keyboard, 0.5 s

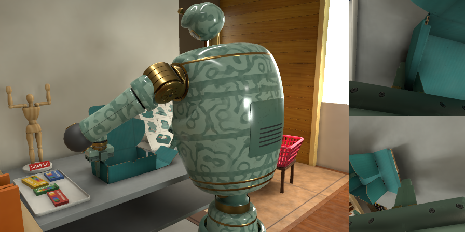R -23 435 1428, -43 84 -33, 65 54 53, 0. L -331 465 1178, -6 100 8, 77 0 63, 9. Base. Camera 1209, 0 18 98, 100 2 0

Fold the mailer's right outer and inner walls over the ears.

R> a25 r48 s19 k6 j11 L> x2
